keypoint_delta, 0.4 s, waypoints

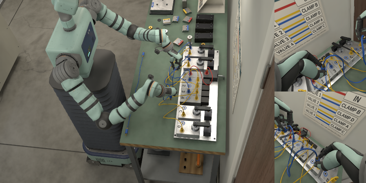R -8 1405 987, -4 94 35, 100 4 -1, 2, tips 12 30 105, 13 52 106, 5 38 53. L 33 1406 1164, -12 94 -32, -97 -3 26, 2, tips 13 -30 104, 13 -51 105, 6 -38 53. Base. Camera 1615, -11 80 59, 99 13 0

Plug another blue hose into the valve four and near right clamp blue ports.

R555522489507477546498476547t501512496i502489496 L547523434497476451488475453t501489496i502511496m500500499 B501501500
